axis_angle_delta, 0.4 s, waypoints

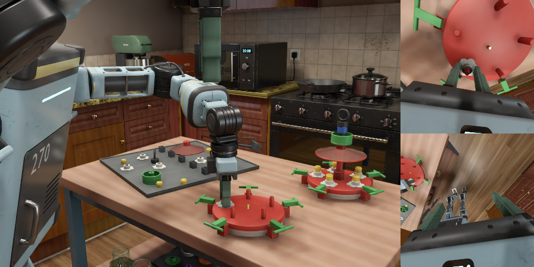R 422 -266 425, 0 0 -100, 0 -100 0, 110. L 476 151 50, 1 0 -100, 5 -100 0, 32. Base. Camera 399 -795 473, 2 97 -25, 100 -2 -2

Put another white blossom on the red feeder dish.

right position: -0.1 0.0 0.1; rotation: 1.00 0.01 -0.04 0.2
left position: -0.6 1.1 2.7; rotation: -0.56 0.83 0.08 0.5
base: 0.0 0.0 0.0
